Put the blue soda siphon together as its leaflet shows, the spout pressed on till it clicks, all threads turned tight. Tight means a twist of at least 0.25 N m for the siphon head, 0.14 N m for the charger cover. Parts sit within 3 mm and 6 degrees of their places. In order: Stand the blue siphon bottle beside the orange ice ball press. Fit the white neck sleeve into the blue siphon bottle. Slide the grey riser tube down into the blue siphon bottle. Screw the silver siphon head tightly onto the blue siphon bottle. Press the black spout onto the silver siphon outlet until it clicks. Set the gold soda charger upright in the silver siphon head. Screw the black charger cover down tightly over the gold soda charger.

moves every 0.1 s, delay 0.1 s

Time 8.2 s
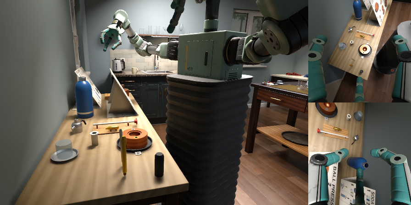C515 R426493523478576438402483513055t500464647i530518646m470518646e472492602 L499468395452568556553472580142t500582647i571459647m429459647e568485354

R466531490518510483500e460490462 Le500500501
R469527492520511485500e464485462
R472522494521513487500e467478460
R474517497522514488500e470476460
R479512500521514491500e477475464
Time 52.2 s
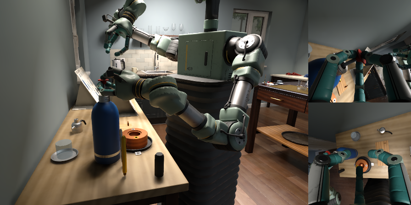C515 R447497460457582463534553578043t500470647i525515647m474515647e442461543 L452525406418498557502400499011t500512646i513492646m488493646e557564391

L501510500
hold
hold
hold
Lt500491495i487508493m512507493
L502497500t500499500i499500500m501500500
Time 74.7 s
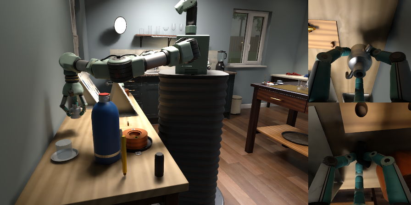C515 R418593638500600500535500594015t500485645i514508646m487506645e483509654 L399571466500600500434500425043t500530646i525485646m475485646e463515435

R500446508 L502447518506463507500e497482498
R499438510 L502437522507456508500e496476499
R499435512 L502434523508453508500e495473501
R498434510502497503500 L502433524508452508500e493471505
R498434507503494506500 L501433525508451507500e490465510
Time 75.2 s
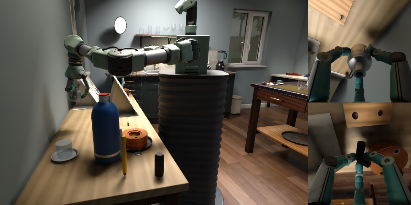C515 R417570642500600500535500594015t500485645i514508646m487506645e485496658 L398548474488599505482503402043t500530646i525485646m475485646e463507433

R500433502506489511500 L501435529507451505500
R501432499507486515500 L500438533506450501500e485449526
R502431496508484517500 L500442539505449497500e481443540
R502431496508484518500 L498444542505449492500e481440552
R501432495509484518500e522471508 L499452546505452488500e481449564
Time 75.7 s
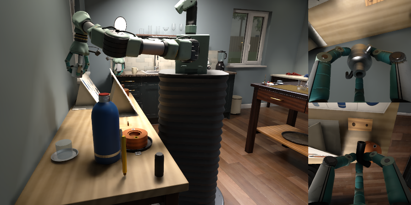C515 R415540643482598506520497598015t500485645i514508646m487506645e493480663 L397521487479598501554513417043t500530646i525485646m475485646e458488440

R499435491509483518500 L498460545505457485500e484457569
R492449477511483518500 L498471537504467487500
R486469463511484517500 L499481526503477490500
R484486459510488514500i481489488m517494491 L500490513502488494500
R487494465507492510500
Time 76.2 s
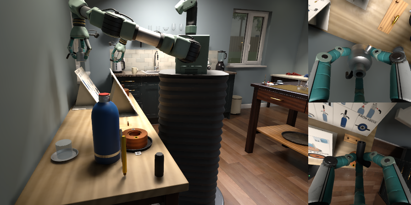C515 R412516637454588512496485599015t500485645i514508646m487506645e500469665 L397505505498600500593502464043t500530646i525485646m475485646e452470465

R493497479504496506500
L503499499500500501500
R502498498500499501500
hold
hold
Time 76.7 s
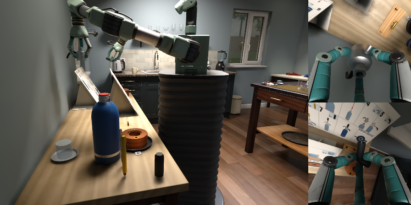C515 R408514628444582514491477597015t500485645i514508646m487507645e497469663 L396504506500600501595500469043t500530646i525485646m475485646e452469467

hold
hold
R500499498 L501499497
L502500497
hold
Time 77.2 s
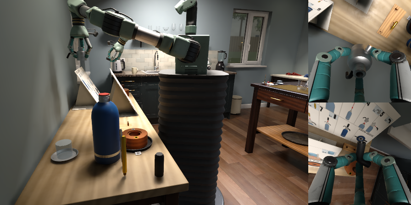C515 R408514628445582513491478597015t500485645i514508646m487507645e497469663 L396504506500600501595500469043t500530646i525485646m475485646e451469467

hold
hold
hold
B498504505
B492514515
B485526529
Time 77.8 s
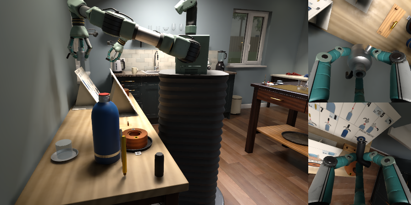C515 R407515627444582513490478597015t500485645i514508646m487507645e497469662 L397505505500600500595500469043t500530646i525485646m475485646e452469466

L504498491501500500500 B477538543
B471547555
B466554562
B465557565
B465557565
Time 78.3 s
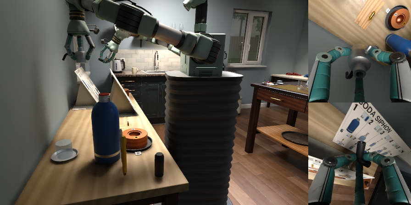C515 R406514576443582504473477594015t500485645i514508646m487507645e488468632 L417505454500600501599500486043t500530646i525485646m475485646e474469430

B468553561
Rt501511494i480489488m517495491 B472545553
B478536542
B485525529
B493512514
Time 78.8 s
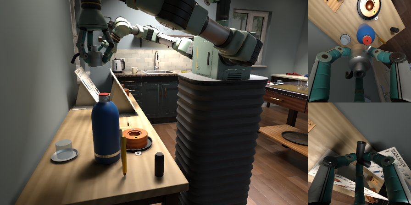C515 R415514525443582493457477587015t500485645i514508646m487507645e485469593 L447504407500600502600500504043t500530646i525485646m475485646e509469393

Lt501477490i468517481
hold
hold
hold
hold
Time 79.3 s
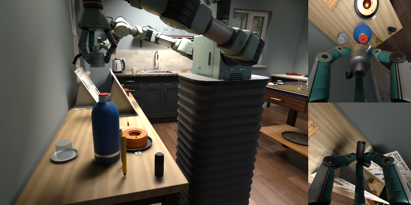C515 R414515524444582492456478587015t500485645i514508646m487507645e485469588 L448505406500600501600500505043t500530646i525485646m475485646e514469390

hold
hold
hold
hold
Rt501511495
